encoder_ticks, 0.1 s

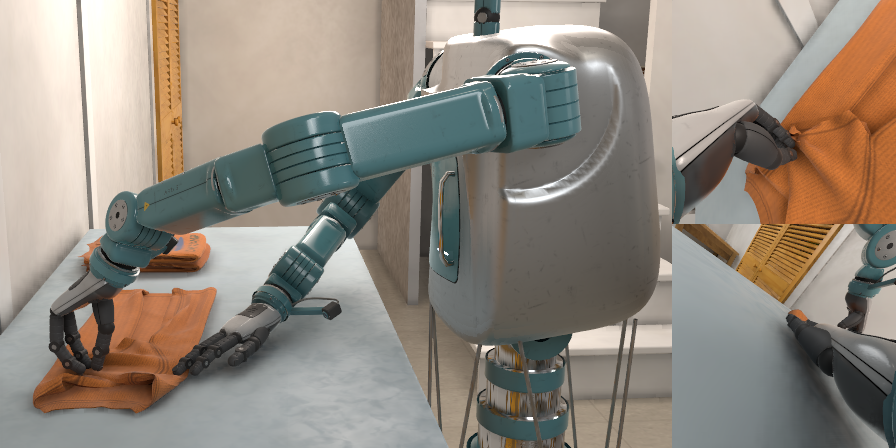R joints 46 17 -79 90 1 -30 50, 461 100 733, 20 35 -91, 65 65 39, 30, tips 55 104 74, 27 144 96, 4 154 102. L joints 90 23 -106 65 68 -42 42, 653 144 802, -8 2 -100, -97 24 9, 2, tips 15 -38 124, 21 -54 125, 4 -57 125. Torso joints 262. Base. Camera 411 1287 1247, -8 -97 -22, -100 8 1
2566,2237,1151,3069,2063,1707,2619,30,55,104,74,27,144,96,4,154,102,3077,2312,839,2785,2825,1569,2526,2,15,-38,124,21,-54,125,4,-57,125,262,0,0,2048

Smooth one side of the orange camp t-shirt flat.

2574,2235,1143,3064,2079,1699,2617,15,55,104,74,27,144,96,4,144,111,3071,2292,848,2743,2847,1572,2492,2,15,-39,124,21,-55,125,4,-57,125,262,0,0,2048
